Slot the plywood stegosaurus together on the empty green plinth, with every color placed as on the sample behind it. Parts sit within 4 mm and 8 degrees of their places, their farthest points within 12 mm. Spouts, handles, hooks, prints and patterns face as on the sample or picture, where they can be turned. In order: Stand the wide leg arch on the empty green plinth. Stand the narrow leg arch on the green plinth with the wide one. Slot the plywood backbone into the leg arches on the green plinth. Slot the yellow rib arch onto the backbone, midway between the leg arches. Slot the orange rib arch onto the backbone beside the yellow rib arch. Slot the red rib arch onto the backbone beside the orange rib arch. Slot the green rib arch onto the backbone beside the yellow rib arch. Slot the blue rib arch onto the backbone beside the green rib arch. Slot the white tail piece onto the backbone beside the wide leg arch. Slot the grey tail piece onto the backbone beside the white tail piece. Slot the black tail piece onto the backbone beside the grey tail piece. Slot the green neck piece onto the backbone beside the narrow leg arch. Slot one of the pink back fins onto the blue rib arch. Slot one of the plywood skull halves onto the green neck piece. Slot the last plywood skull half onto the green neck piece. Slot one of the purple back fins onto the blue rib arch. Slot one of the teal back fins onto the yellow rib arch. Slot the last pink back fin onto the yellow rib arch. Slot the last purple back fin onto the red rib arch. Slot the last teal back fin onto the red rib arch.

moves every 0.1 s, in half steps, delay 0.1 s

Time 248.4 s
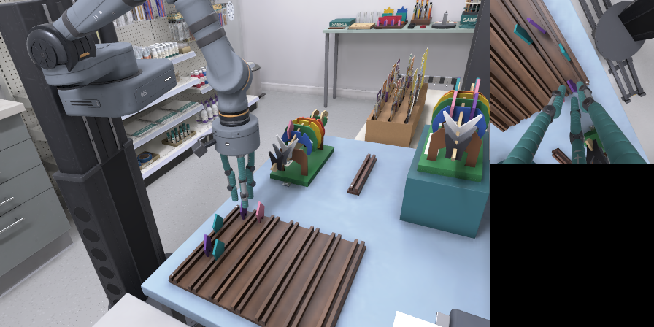C530 R487622417499600500406499534028e461496424

R500522500
R500518500
R502512499
hold
hold
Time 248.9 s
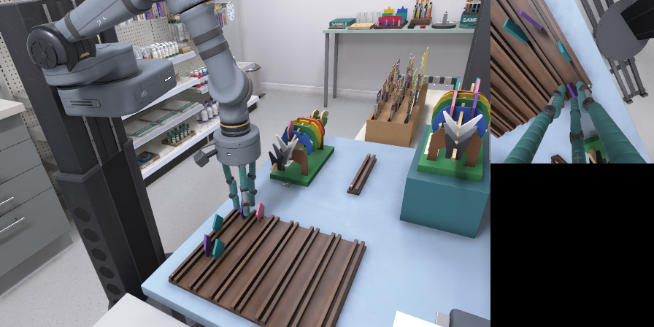C530 R488626417499600500406499534028e463500424

R498498501500500500472
R498500501
hold
hold
hold
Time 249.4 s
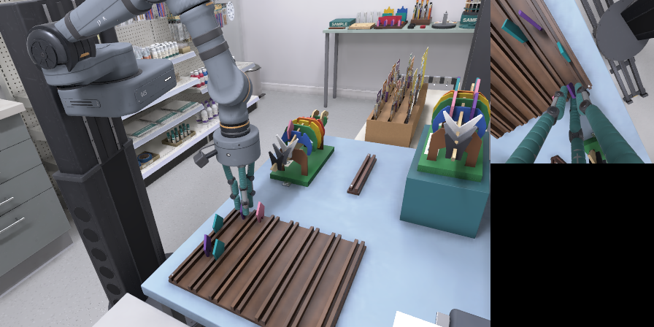C530 R487626417499600500406499534012e463500424

hold
hold
hold
hold
hold
R500490500
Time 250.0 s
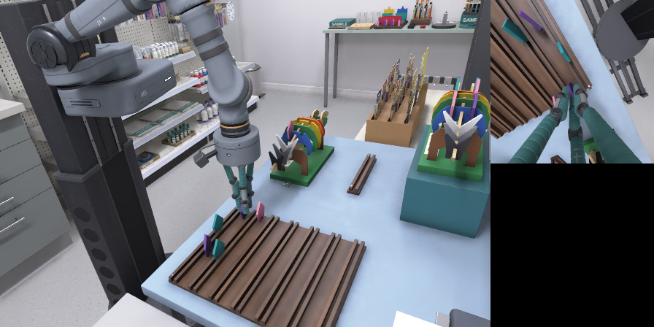C530 R487626417499600500406499534011e463500424

R500478500
R500464500
R503450503
R517438521501502502500e486458520
R534432538499504503500e494462534
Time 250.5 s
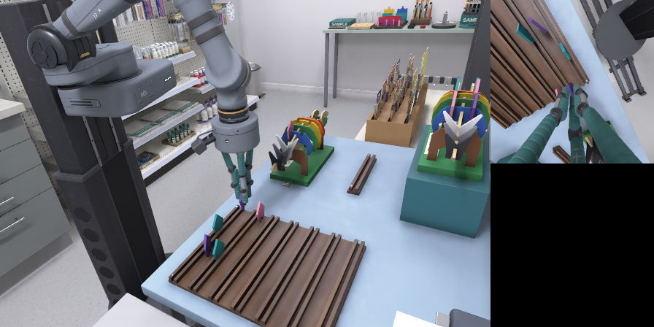C530 R489615419500600500406499535011e459491426

R544430548499506503500
R544432549500506500500
R542434548500506500500
R542436548501506502500
R547442551501506502500
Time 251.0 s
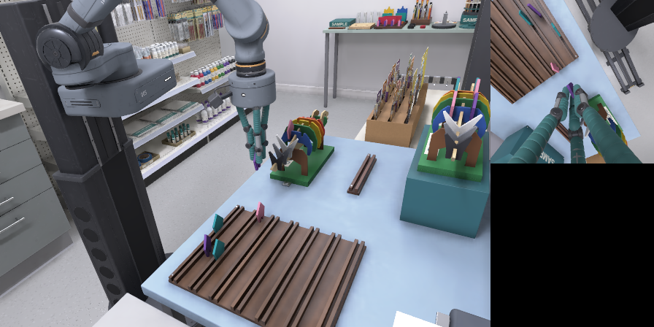C530 R501596432499600499408499540011e459481436

R551452555499506503500
R555466560498506501500
R559480565498508501500
R560488569500508500500
R560492569500508500500
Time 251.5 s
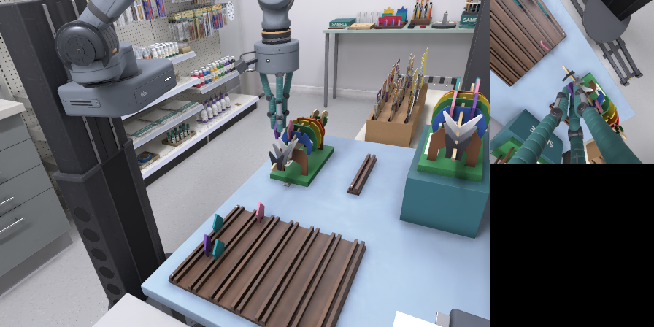C530 R516587449497600498411498546011e469481446

R560496567498508501500
R559500565498508501500e548530542
R548514552499506498500
R532526535499504498500
R517526517
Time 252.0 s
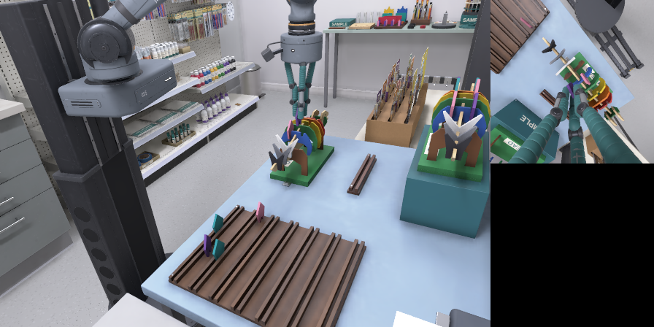C530 R530589464496600497415498552011e482488456

R505522507
R500512500
hold
hold
R500500500
